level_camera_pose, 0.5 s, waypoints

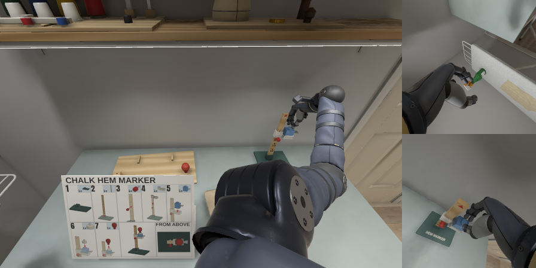R 423 462 641, -5 100 -1, -1 1 100, 12, tips 15 34 124, 23 61 125, 6 61 125, -10 40 66, -21 39 60. L -576 328 85, -85 37 -38, 21 -43 -88, 38, tips 15 -20 125, 24 -73 125, 6 -73 125, -10 -40 66, -22 -39 59. Base. Head -63 39. Camera 1456, 0 63 78, 100 0 0
R606615410495600499499501600012t500500500i500500500m500500500r500500500l500500500 L356582271415537462521457412038t500500500i500500500m500500500r500500500l500500500 B500500500 E500500

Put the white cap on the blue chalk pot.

R606615411495600499499501600015t500498501i500502500m500501500 L356582271415537462521457412039r500499499
